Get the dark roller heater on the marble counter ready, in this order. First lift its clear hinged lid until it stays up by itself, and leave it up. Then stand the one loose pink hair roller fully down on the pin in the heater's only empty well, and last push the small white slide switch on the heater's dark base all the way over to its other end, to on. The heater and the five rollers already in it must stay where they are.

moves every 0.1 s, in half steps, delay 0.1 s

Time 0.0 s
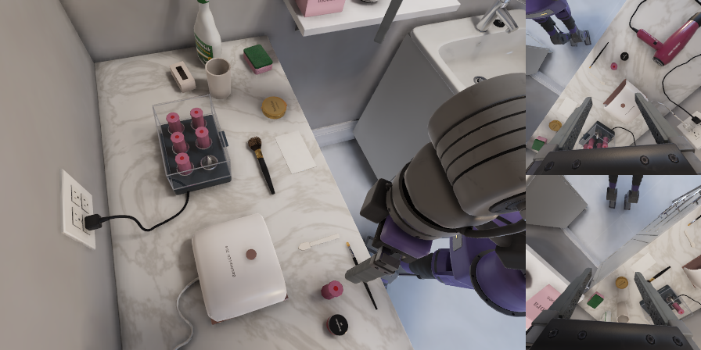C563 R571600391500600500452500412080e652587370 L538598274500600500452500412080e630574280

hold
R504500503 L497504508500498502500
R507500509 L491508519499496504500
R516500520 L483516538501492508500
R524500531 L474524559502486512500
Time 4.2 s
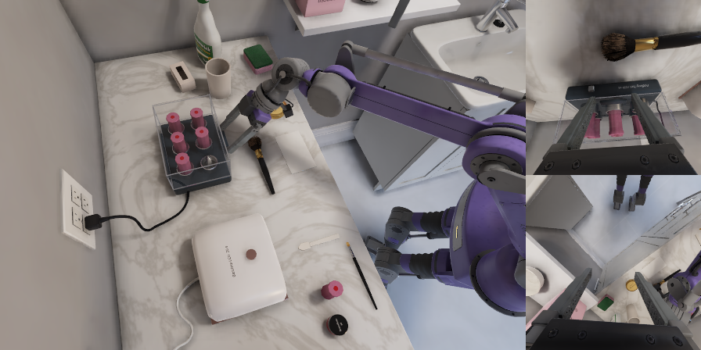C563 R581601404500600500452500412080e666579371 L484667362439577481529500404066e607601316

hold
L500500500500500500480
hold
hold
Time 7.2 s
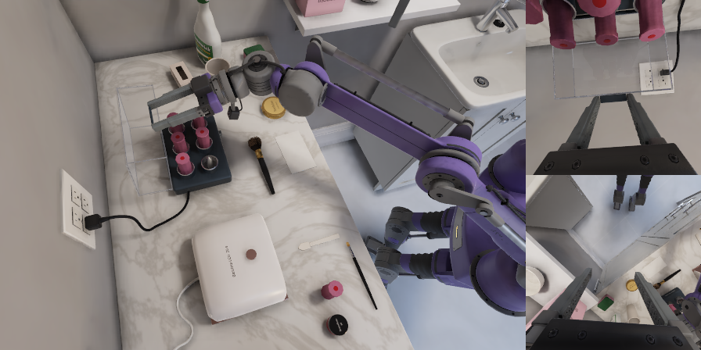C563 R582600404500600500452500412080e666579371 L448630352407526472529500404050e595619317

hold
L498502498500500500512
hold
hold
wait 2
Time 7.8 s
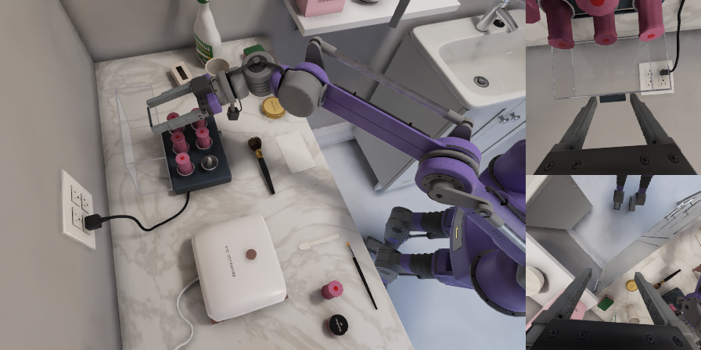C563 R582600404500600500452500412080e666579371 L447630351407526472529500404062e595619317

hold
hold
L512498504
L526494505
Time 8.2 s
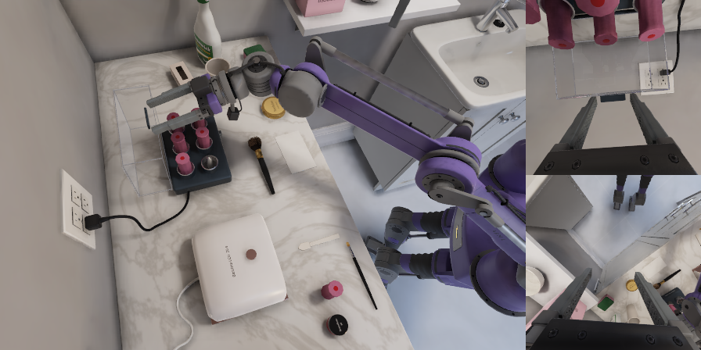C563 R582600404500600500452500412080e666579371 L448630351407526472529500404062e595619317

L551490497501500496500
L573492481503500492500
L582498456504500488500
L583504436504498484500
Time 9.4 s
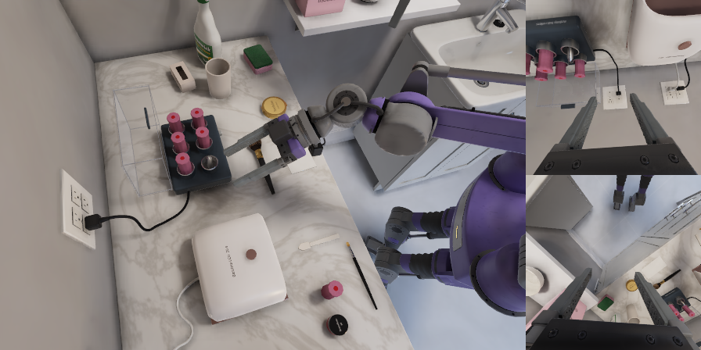C563 R581601404500600500452500412080e666579371 L493631319417551475529500404062e635573292

L581506424506498483500
L581506424504498482500
L580508426504500482500
L580508426504500484500
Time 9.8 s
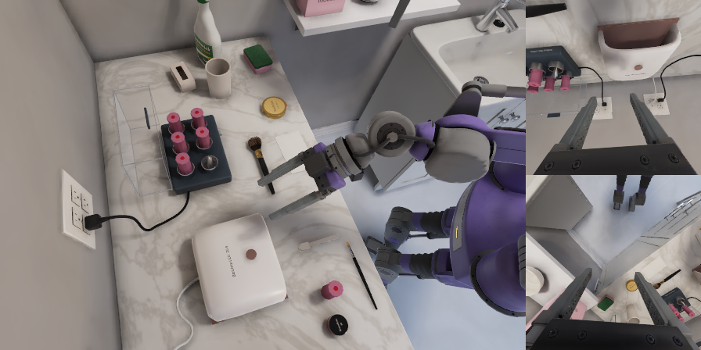C563 R582600404500600500452500412080e666579371 L510632303424561478529501404062e652568283

L580512426504500484500
L580518428504500484500
L576526431504498486500
L571536437504498488500
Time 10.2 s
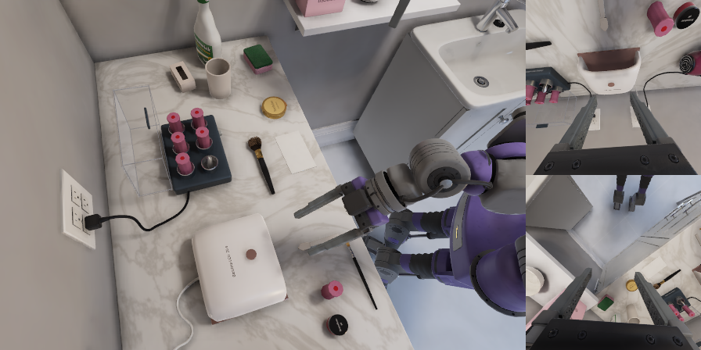C563 R582600404500600500452500412080e666579371 L525635289431569480528501404062e670568280

L564548442501500490500
L555558447501500492500
L546560456501500494500
L537558464
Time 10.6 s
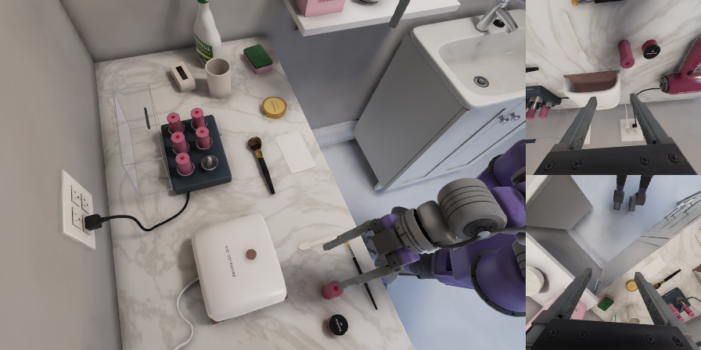C563 R582600404500600500452500412080e666579371 L542645274437575482528501404062e681569281

L525546477500498498500
L516532486
L507518493
L503510496
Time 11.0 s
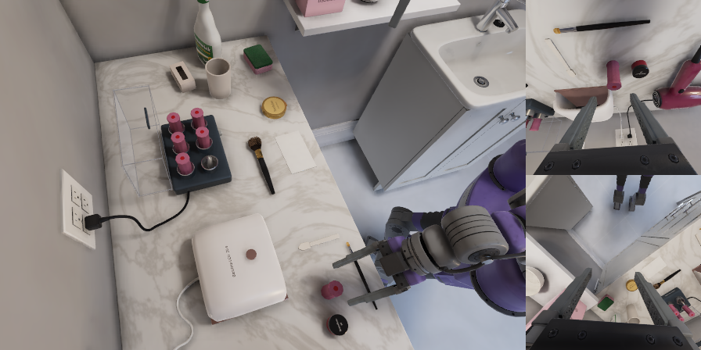C563 R582600404500600500452500412080e666579371 L548655269438576482529500404062e682570283

hold
hold
hold
L498508500500500500493
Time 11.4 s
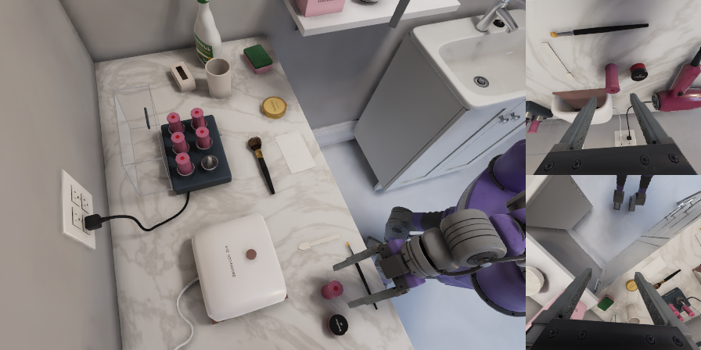C563 R582600404500600500452500412080e666579371 L548656268438576481529500404062e682570283

L496518497
L493534495
L489544494
L487544494
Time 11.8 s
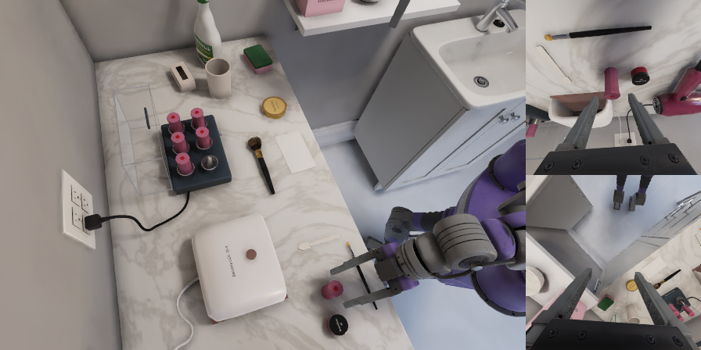C563 R582600404500600500452500412080e666579371 L547662268438576481529500404055e679569283

L488538496
L492530497
L496520499
L498510500
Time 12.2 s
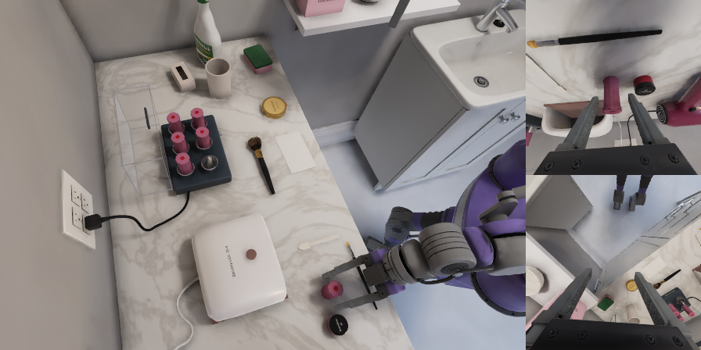C563 R581600404500600500452500412080e666579371 L544669267438576481529500404055e670568283

L500506500
hold
hold
hold
L498500500500500498495
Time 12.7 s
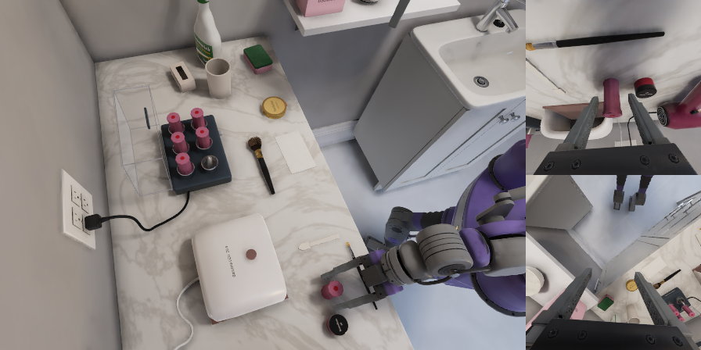C563 R581600404500600500452500412080e666579371 L544670267438576481529500404055e668568283

hold
hold
L500498500500502502495
hold
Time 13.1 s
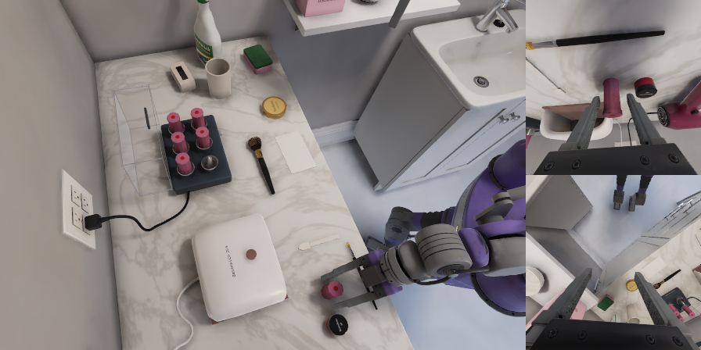C563 R581601404500600500452500412080e666579371 L544670267439577482529500404045e667568283

L502500500500500500495
hold
L500500500500500500495
hold
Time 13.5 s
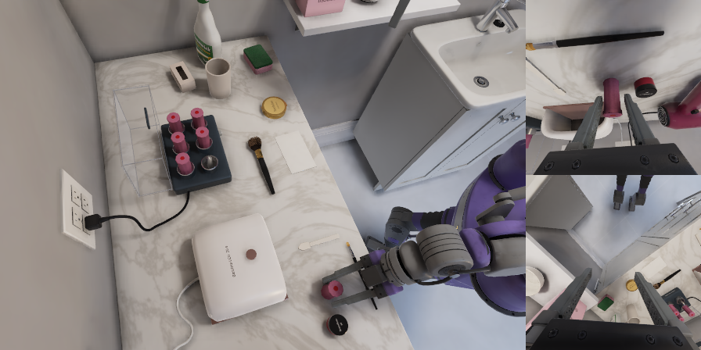C563 R582600404500600500452500412080e666579371 L544670267438577482529500404040e668568283

L500500500500500500495
hold
L500500500500500500495
hold
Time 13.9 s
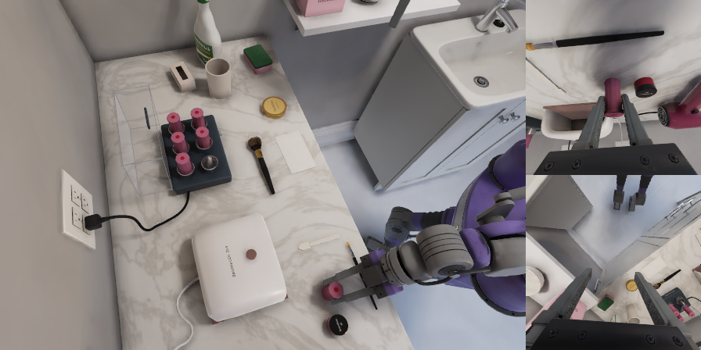C563 R582600404500600500452500412080e666579371 L544670267438577482529500404030e668568283

L500500500500500500495
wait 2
L500488500
L500472500
L500450500
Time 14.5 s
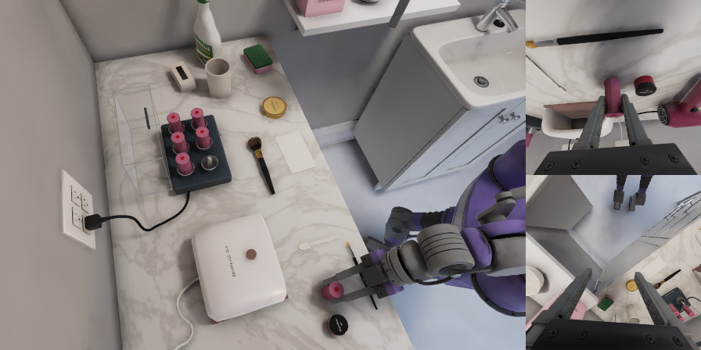C563 R581601404500600500452500412080e666579371 L544668267438577482528500404029e669568283

L500430500
L498418502
L495414505
L484416516
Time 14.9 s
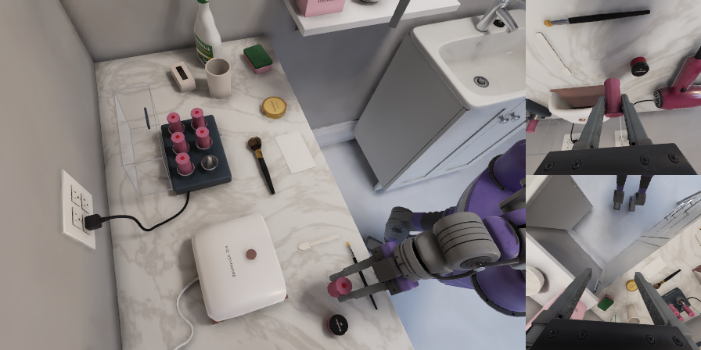C563 R582600404500600500452500412080e666579371 L544653267439577482529500404029e678569284

L472420531
L456436547
L441456563
L432478572
